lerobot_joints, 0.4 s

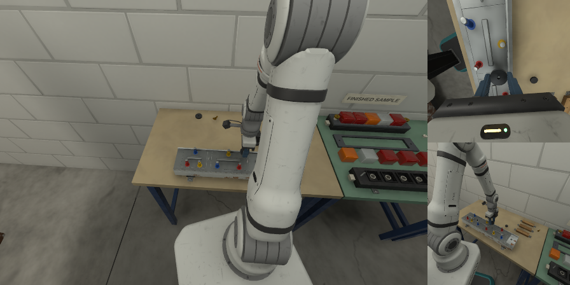R joints 19 19 135 0 26 -89, 399 -118 119, 0 0 -100, 94 -34 0, 36. Torso joints 572. Base. Head -15 52. Camera -4 130 747, 60 -17 -78, -27 -96 0
{"j1.pos": 19.2, "j2.pos": 18.8, "j3.pos": 135.4, "j4.pos": -0.1, "j5.pos": 26.0, "j6.pos": -89.5, "grip.pos": 33, "t1.pos": 571.8, "forward.pos": 0.0, "left.pos": 0.0, "turn_left.pos": 0.0, "pan.pos": -15.4, "tilt.pos": 51.6}

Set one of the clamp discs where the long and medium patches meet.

{"j1.pos": 19.2, "j2.pos": 19.2, "j3.pos": 138.8, "j4.pos": -0.2, "j5.pos": 22.4, "j6.pos": -89.5, "grip.pos": 0, "t1.pos": 571.9, "forward.pos": 0.0, "left.pos": 0.0, "turn_left.pos": 0.0, "pan.pos": -15.3, "tilt.pos": 51.6}
